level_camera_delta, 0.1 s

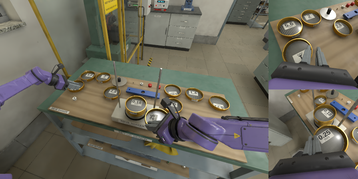R 63 436 248, -52 71 47, 66 0 75, 5. L -364 520 574, 58 71 41, 58 0 -82, 20. Base. Camera 1434, 0 69 72, 100 0 0

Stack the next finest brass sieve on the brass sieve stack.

R440483523501502501495 L500500500 B500500500
